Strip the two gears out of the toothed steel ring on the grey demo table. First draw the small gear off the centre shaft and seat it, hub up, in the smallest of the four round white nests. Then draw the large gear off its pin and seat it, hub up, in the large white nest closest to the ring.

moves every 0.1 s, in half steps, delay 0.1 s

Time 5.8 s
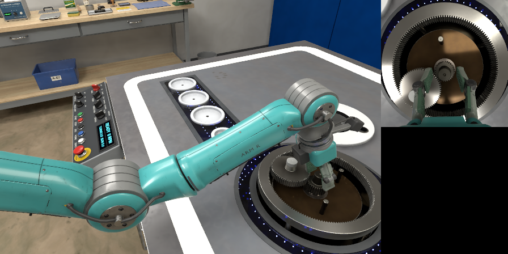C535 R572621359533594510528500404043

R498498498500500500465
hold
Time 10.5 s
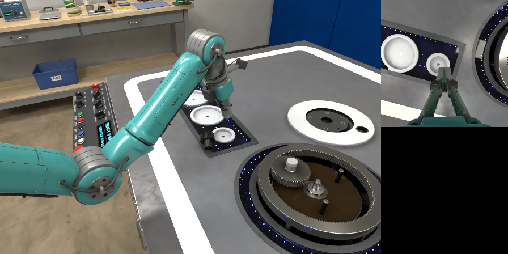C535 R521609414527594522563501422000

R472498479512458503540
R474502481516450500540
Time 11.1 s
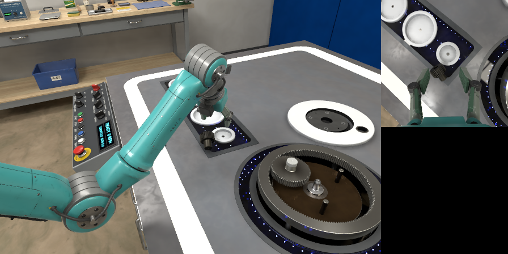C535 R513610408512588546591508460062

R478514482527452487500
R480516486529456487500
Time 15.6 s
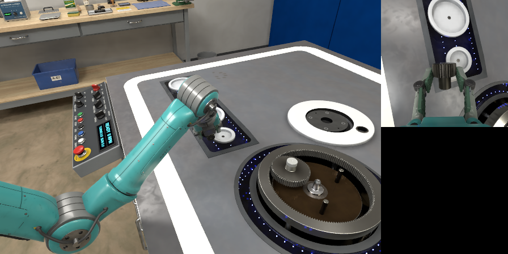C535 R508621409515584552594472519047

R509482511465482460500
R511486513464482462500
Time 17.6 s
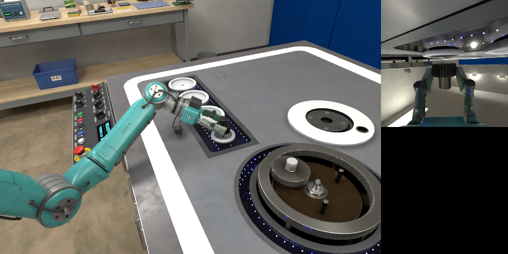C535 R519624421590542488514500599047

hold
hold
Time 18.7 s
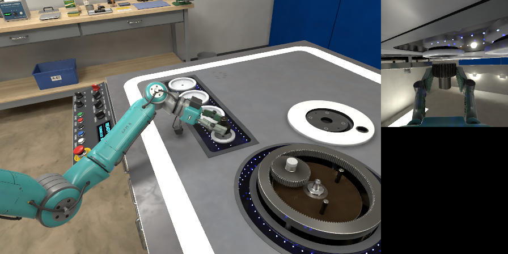C535 R519625421590543488514500599047

R498504498
R498506498
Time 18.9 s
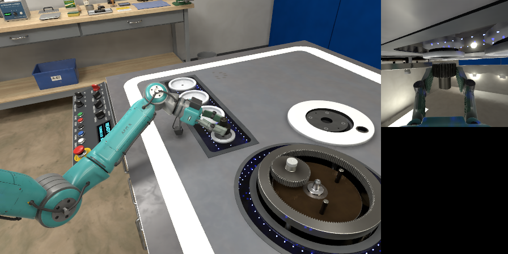C535 R519625421590543488514500599047

R498506498
R500506498
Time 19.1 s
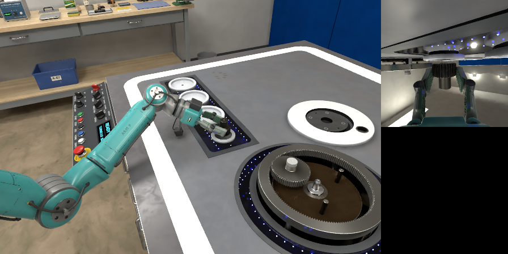C535 R519626421590543488514500599047

R500506498
R498506498
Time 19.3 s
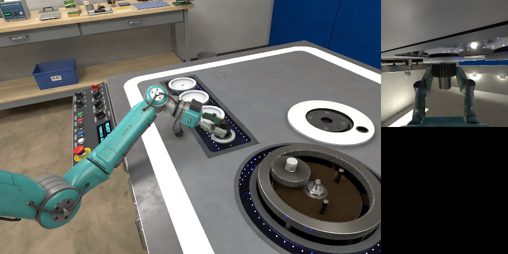C535 R519627421590543487514500599047

R498506498
R498506498
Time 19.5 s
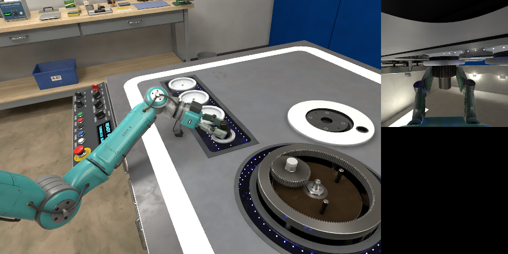C535 R519629421590543487514500599047

R500504498500500500515
hold
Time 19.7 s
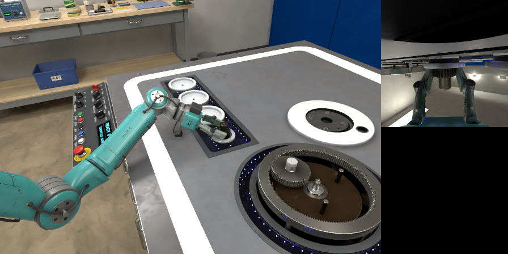C535 R519630421590543487514500599047

hold
hold
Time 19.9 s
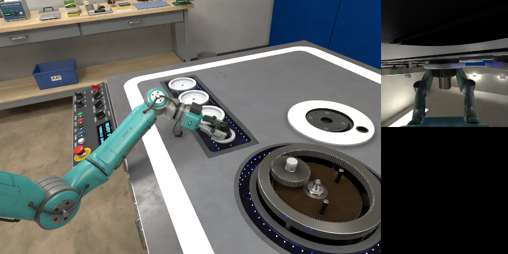C535 R519630421590543487514500599047

hold
R498500498
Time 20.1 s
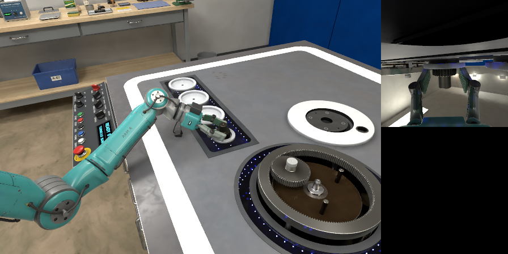C535 R519630421590543487514500599062

hold
hold
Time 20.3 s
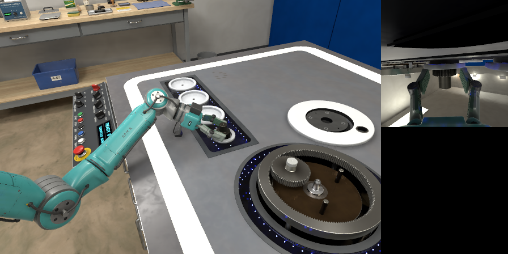C535 R519630421590543487514500599062

hold
R496482498
R492464499502502500500
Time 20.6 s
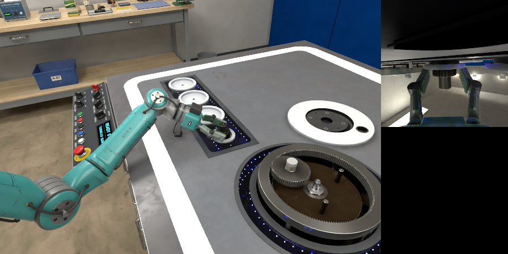C535 R519629421590543487514500599062

R492454499514510502500
R494452497527518507500
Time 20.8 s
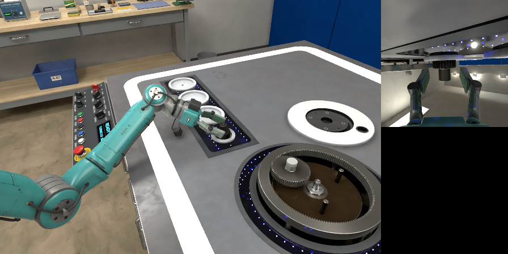C535 R518625421589543487515498599062

R497452492537524508500
R500454486541530510500
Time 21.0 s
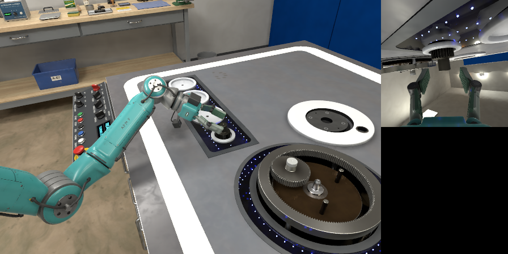C535 R518619420586548485526483595062

R508460477544532511500
R515468470544532511500
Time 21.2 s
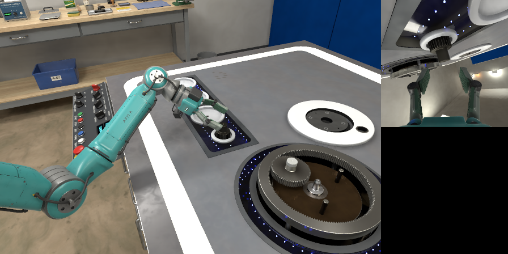C535 R518615419584553484535472589062

R520480464543532509500
R524486461543534509488
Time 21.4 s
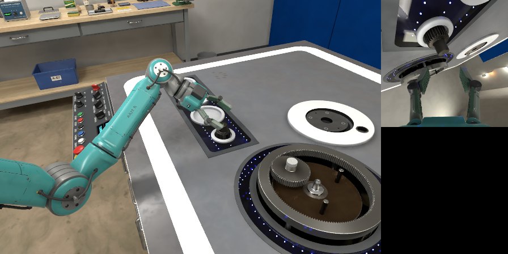C535 R521613414579560483549456575062

R526492459541536510500
R526492461541536510500
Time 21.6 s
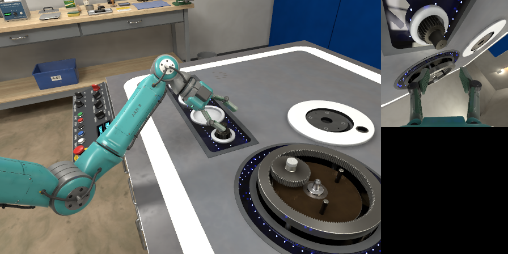C535 R524612410574565483560447560062

R526494461541536510500
R526494459539536510500
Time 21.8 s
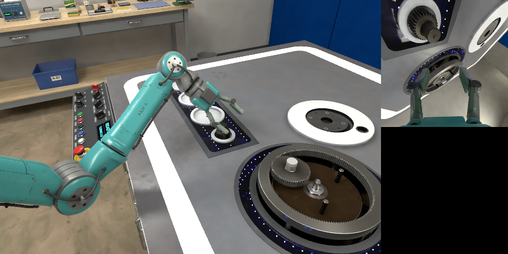C535 R527612406569570484569441542051

R526494459539536510500
R528492461539538510500
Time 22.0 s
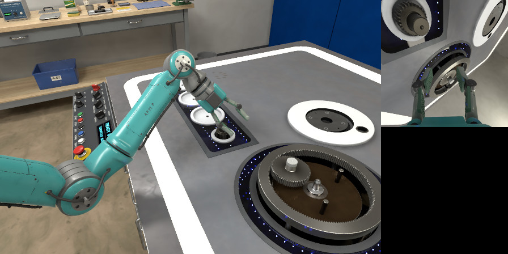C535 R530611401565575486576439522050

R528494459537538510500
R528494459535538510500
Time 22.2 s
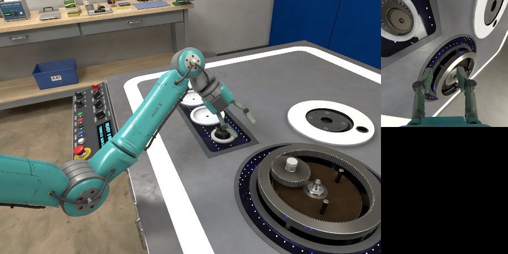C535 R533611397560579487580440502050

R528494459535540510500
R526494459535540510500
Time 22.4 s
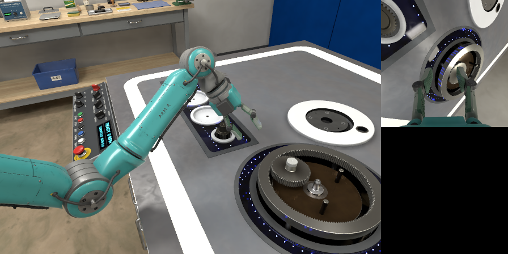C535 R536610393555583490581444481050

R528492459535540510500
R528492459536540512500
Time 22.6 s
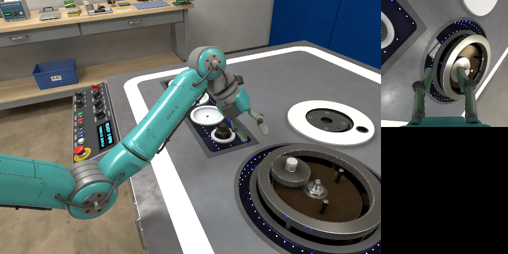C535 R539610388551586493578451462050

R527494457536542512500
R527494457534542512500
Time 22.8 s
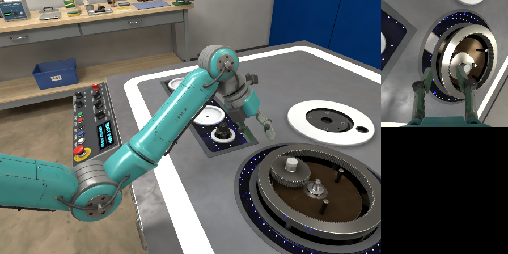C535 R542610383546589497572461443050

R529492456532542513500
R529492456532542513500
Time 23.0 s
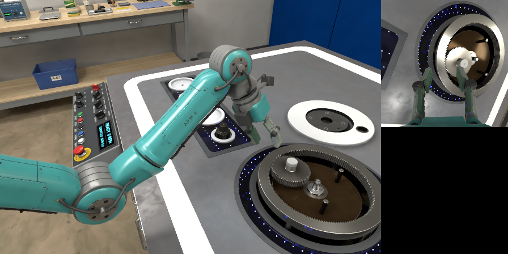C535 R546609379541591501563472428050

R529492456532542515500
R528492459530540515500
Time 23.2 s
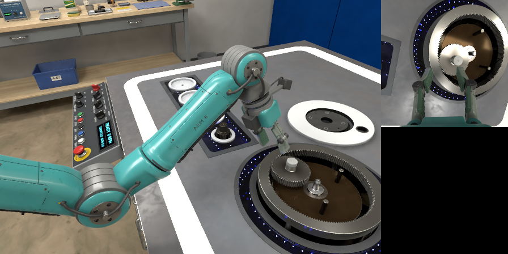C535 R549609374537593506552485416050

R522494465524534513500
R515492474517526510500
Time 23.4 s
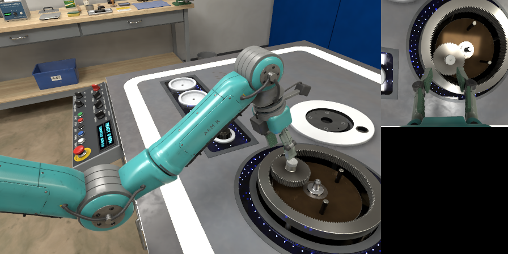C535 R552608370533594510540496409050

R508494485509514505500
hold
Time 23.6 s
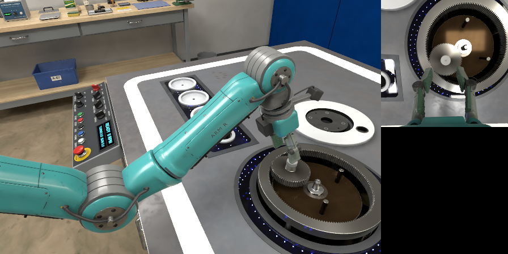C535 R553608368532594512534500406050

hold
hold
hold
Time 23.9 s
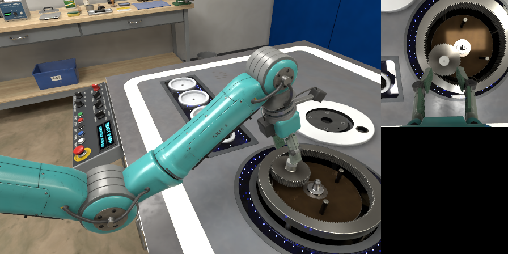C535 R553608368532594512535500406050

hold
R496498500
R494498501
hold
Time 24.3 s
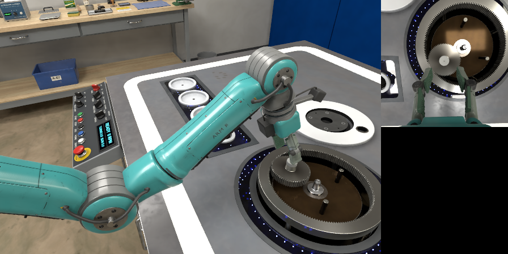C535 R553608369532594512535500406050

hold
hold
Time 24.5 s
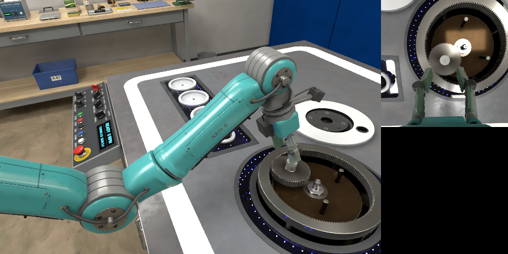C535 R553608369532594512535500406050

R508510501
R517526506
R521538508
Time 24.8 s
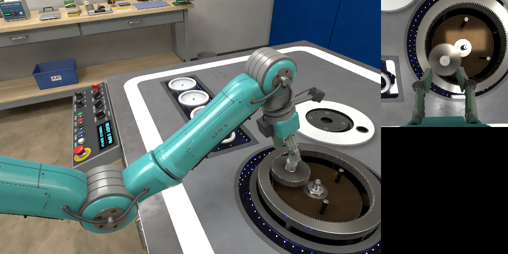C535 R554610369532594511535500406050

R519542508
R513534505502500498500
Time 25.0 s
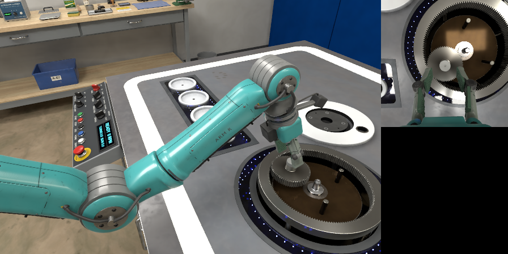C535 R557615370531594511535500406050

R506522501
R502510500
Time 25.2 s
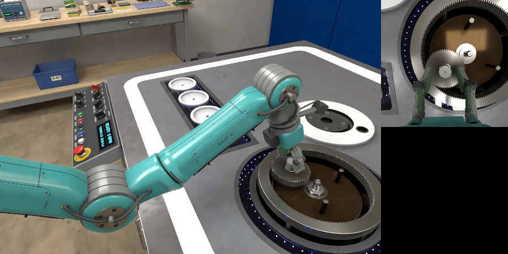C535 R558618371532594512535500406050

hold
hold
